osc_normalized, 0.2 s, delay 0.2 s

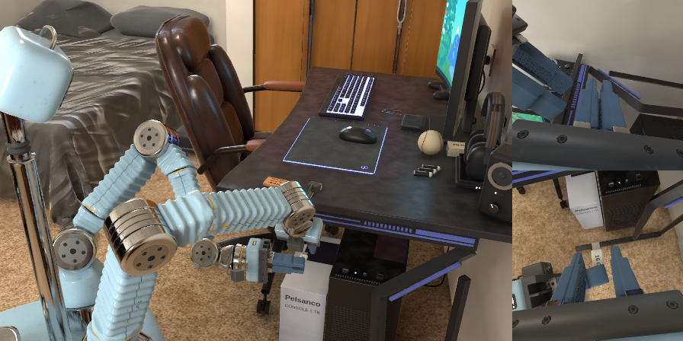R 518 -177 733, 41 40 -82, 70 -71 0, 34. L 504 -183 683, 80 -60 -1, -1 -1 -100, 7. Camera -54 -1049 1473, 40 79 -47, 89 -45 0

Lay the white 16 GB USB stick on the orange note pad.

[0.000, 0.000, 0.000, 0.000, 0.000, 0.000, 0.28, 0.000, 0.000, 0.000, 0.000, 0.000, 0.000, 0.99]
